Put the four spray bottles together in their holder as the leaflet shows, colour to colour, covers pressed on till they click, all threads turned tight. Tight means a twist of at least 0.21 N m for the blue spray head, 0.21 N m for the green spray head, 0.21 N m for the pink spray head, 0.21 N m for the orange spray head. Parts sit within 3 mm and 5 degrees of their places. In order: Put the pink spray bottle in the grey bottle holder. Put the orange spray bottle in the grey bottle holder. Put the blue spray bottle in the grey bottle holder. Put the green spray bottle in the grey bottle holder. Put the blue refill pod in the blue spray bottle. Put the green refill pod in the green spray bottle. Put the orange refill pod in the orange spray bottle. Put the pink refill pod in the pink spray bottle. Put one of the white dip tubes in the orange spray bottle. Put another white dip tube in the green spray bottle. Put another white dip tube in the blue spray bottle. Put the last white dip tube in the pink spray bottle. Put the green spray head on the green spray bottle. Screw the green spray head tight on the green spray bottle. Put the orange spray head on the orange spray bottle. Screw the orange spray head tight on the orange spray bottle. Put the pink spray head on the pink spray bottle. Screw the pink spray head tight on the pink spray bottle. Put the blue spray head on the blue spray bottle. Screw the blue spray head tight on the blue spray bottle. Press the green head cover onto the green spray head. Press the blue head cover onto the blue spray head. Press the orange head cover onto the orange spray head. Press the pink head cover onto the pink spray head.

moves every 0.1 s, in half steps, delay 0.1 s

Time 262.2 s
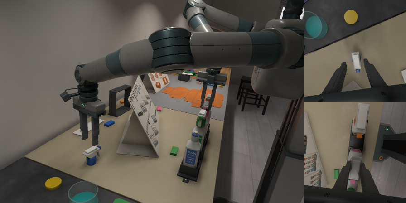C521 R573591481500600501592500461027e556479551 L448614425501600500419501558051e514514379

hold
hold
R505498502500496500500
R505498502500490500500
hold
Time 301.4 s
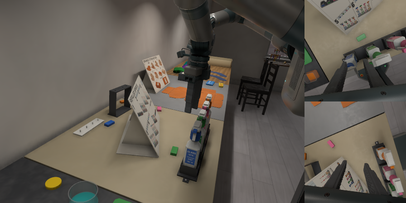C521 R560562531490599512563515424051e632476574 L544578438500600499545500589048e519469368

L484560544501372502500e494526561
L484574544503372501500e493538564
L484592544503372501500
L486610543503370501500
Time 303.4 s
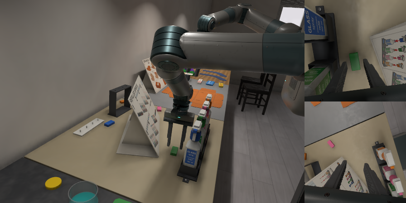C521 R560562531491599512563515424051e632476574 L538634456500600500404500528048e515517391

L504536498500498500500
L502520499
hold
hold
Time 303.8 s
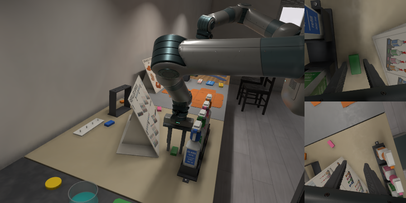C521 R560562531491599512563515424051e632476574 L538639456500600500404500527048e515520392

hold
L501498497500500500460
L501498497500500500460
L501498497500500500460
L501498497500500500490
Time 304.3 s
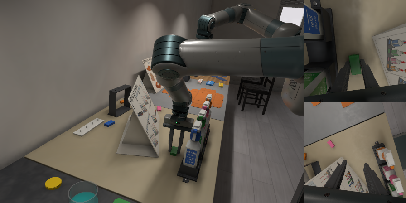C521 R560562531491599512563515424051e632476574 L538639456500600500404500527028e515520392

L501498497500500500490
L501498497500500500490
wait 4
L501466497
L501432497
L504388498e490418482
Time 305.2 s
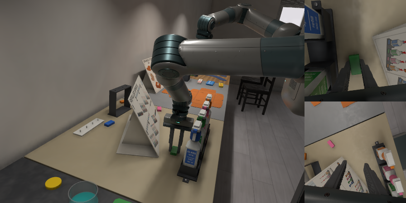C521 R560562531491599512563515424051e632476574 L538636456500600500404500527028e515518391

L506358498e492398475
L511338495501502497500e496386476
L515328494e500382470
L519324494500502496500e504382464
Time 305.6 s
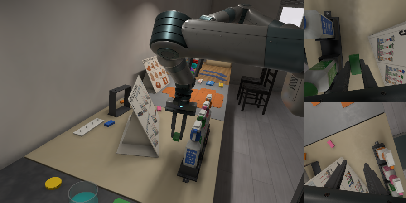C521 R560562531490599512563515424051e632476574 L539613456500600501404500527028e514501387

L527326493501504493500e509388461
L537328491502506488500e512396456
L554334488502508484500
L585360481503512477500
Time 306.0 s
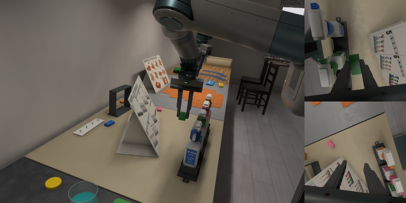C521 R560562531491599512563515424051e632476574 L543587455505600502405504530028e515484381

L607394476504514470500
L603452476503514472500
L576500480503510477500
L545522487
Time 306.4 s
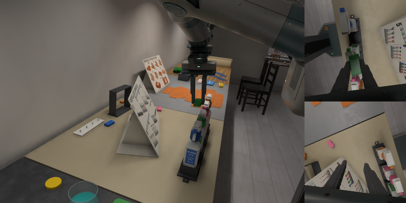C521 R560562531490599512563515424051e632476574 L558575452518598503408516537028e516481376

L522520495
hold
hold
L503500497
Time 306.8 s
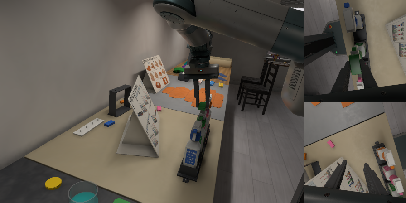C521 R560562531491599512563515424051e632476574 L560578452522598503409519537028e515484376

hold
L500500496
L500508496500502500500
L501514497
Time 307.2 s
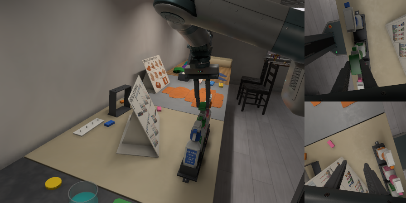C521 R560562531490599512563515424051e632476574 L560578452521598503409519538028e515484376

L503518497e499510509
L503518497
L503516497
L504512498
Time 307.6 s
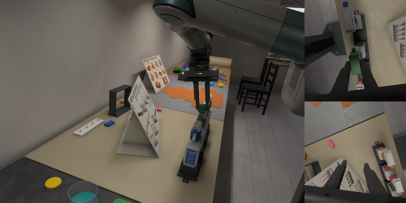C521 R560562531491599512563515424051e632476574 L561581452522598502410519538028e515485377

L506508499501500502500
L510504502500500504500
L510502502498498512500
L509504501498498520500
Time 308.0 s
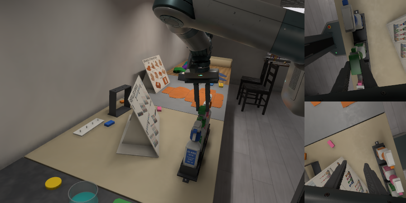C521 R560562531491599512563515424051e632476574 L561582452520598502409517538028e515485379

L506504498497498528500
L503506497496498530500
L500504496497500528500
L498506496498500520500
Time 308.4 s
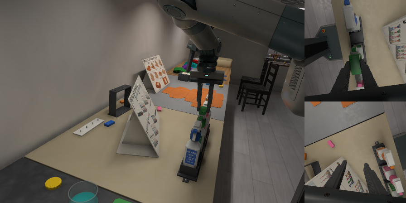C521 R560562531491599512563515424051e632476574 L562583453505600500407505537028e518480387

hold
hold
hold
hold
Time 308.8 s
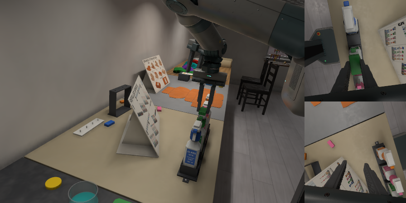C521 R560562531491599512563515424051e632476574 L561584452500600500407500537028e519478390

L501498497
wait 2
L501504497
L501510497
L503516497
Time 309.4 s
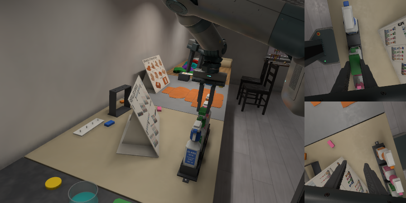C521 R560562531490599512563515424051e632476574 L561585452500600500407500537028e519479390

L503520497
L500524496
L500528496
L500528496
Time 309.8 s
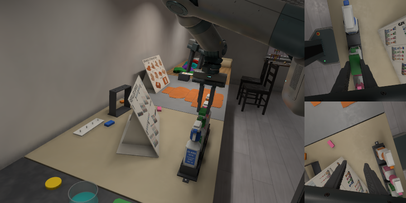C521 R560562531490599512563515424051e632476574 L562585453500600500407500537028e519479390

L500526496e499514507
L500514496
L500504496
L500500496
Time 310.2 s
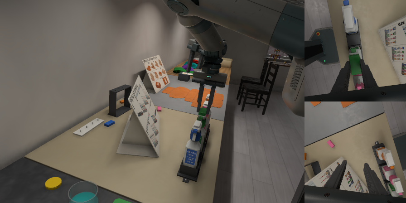C521 R560562531491599512563515424051e632476574 L562585453500600500407500537028e519478390

hold
hold
hold
hold
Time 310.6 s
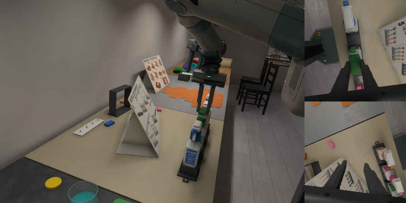C521 R560562531491599512563515424051e632476574 L561585452500600500407500537028e519478390

hold
L501502497500500500517
hold
L501500497
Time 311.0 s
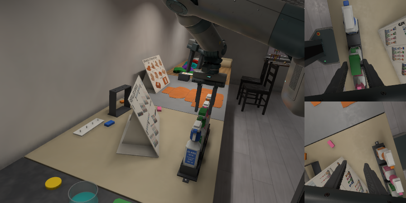C521 R560562531490599512563515424051e632476574 L561585452500600500407500537045e519478390

hold
L503492497
L503466497
L501438497
L501418497
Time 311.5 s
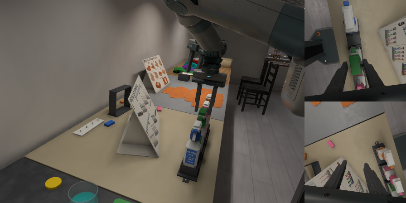C521 R560562531491599512563515424051e632476574 L562583452500600500407500537045e519476389

L501416497
L503438497
hold
L501484497
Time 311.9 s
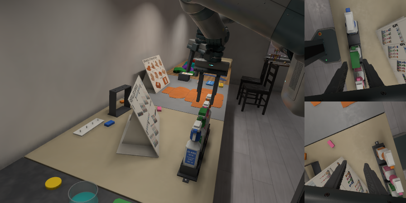C521 R560562531490599512563515424051e632476574 L562572452500600500407500537045e521470386

hold
hold
hold
hold
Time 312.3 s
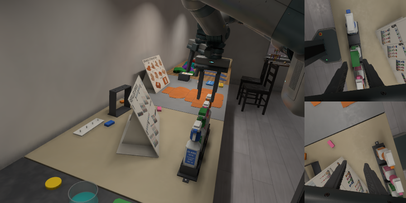C521 R560562531491599512563515424051e632476574 L561570452500600500407500537045e521469385

B505497500
B514492500
B525485500
B534479500
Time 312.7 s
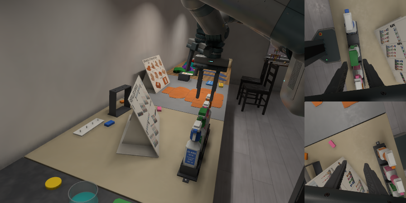C521 R557561534490599512563516424051e628476579 L559570456500600500407500537045e517470390

B542474500
B547472500
B550470500
B551469500
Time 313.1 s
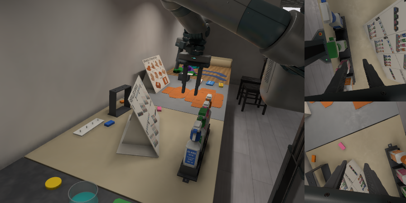C521 R543562554491599512563515424051e615476596 L544571475500600500407501537045e504470408

B550470500
B546472500
B540475500
B533480500
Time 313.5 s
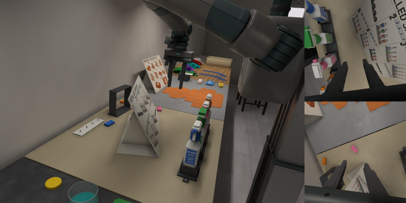C521 R529562572491599512563515424051e601476614 L530571493500600500407501537045e490469426

B524486499
B514491499
hold
hold
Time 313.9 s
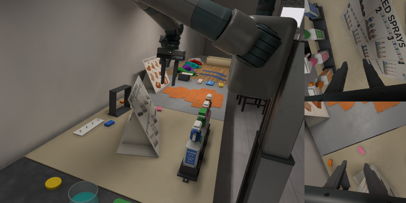C521 R524562578491599512563515424051e596476621 L525571500501600500407501537045e485469432

hold
hold
hold
hold
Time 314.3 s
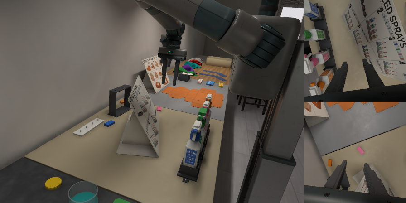C521 R525562578490599512563515424051e596476621 L526570499500600500407500537045e485470432

hold
hold
hold
L471484497500502500500
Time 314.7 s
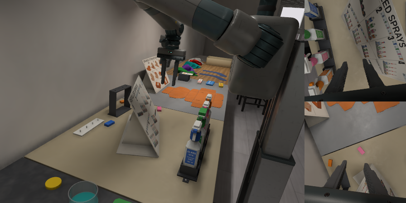C521 R525562578491599512563515424051e596476621 L526570499500600500407500537045e485469432

L435470502500504500500
L391450505500506500500
R499500498 L361438505500508500503
L340434508500510500500e492502440
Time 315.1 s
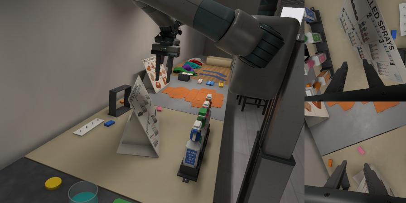C521 R525562578491599512563515424051e596476621 L513565500501600500408501540045e484470425

L330442510501510502500
L325468514501510502500
L327500518501510502500
L337548520501510502500
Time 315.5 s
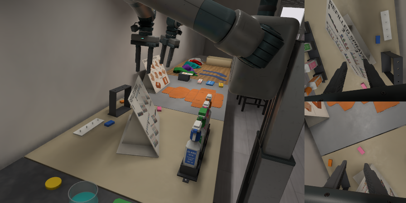C521 R525562578490599512563515424051e597476621 L487558503501600500410501544048e482473420

L351588523501510502500e478580535
L373624524e478596546
L395646525500506504500e482606554
L414662524500506504500e485616556
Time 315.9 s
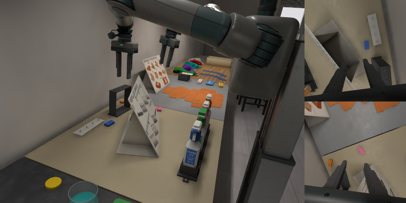C521 R524562578491599512563515424051e597476621 L465574507502600500412501548048e479486425

L430672524e491622556
L443678520502504504500e496626556
Re495500498 L453682518e503628558
L464682513
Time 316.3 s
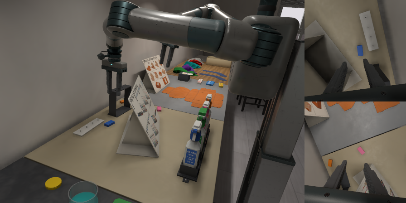C521 R525562578490599512563515424051e597476621 L455600510501600500413501550048e478504433

L475678508501502502500
L487654506
L497624503
L503580501
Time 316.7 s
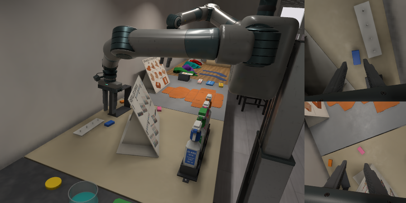C521 R524562578491599512563515424051e597476621 L451625512501600500414501551048e480521439

hold
hold
hold
L501500497
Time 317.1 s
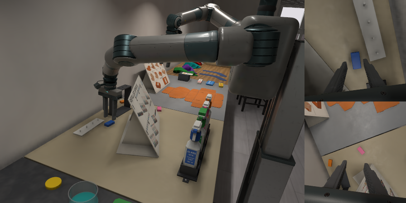C521 R525562578490599512563515424051e597476621 L451630512500600500414500551048e481525440

hold
L501502497
L501518497
L502536499
L500548500
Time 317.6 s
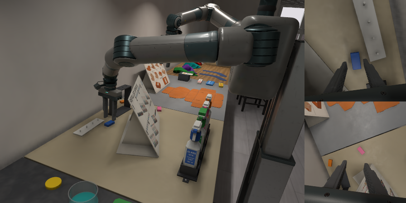C521 R525562578491599512563515424051e597476621 L451632512500600500414500551048e481526441

L500550500501502502500
L499536498
hold
hold
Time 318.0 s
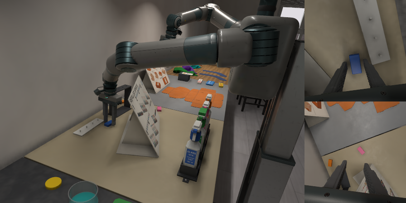C521 R525562578491599512563515424051e597476621 L451639512500600500414500552048e482531443

hold
hold
L501498497500500500460
L501498497500500500460
L501498497500500500463
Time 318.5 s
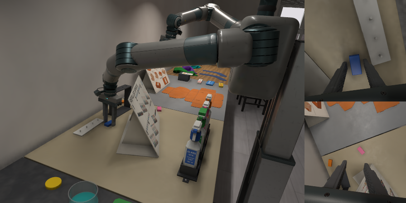C521 R525562578491599512563515424051e597476621 L451639512499600500414500552028e482531443

hold
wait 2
R478518505 L503464497
R454542513 L506428493
R422574527 L511384480501498497500
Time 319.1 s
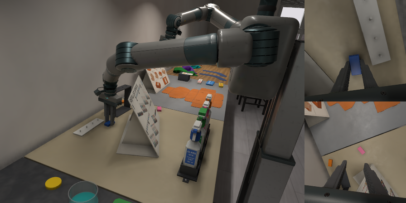C521 R522564579491599512563515424051e594477621 L451636512499600500414499552028e482529442

R401594534 L519360463500498496500e473398438
R387608540 L529346442499496494500e472388420
R380614540 L540342426499496492500e478386407
R377618544 L546342415499496492500e484392398
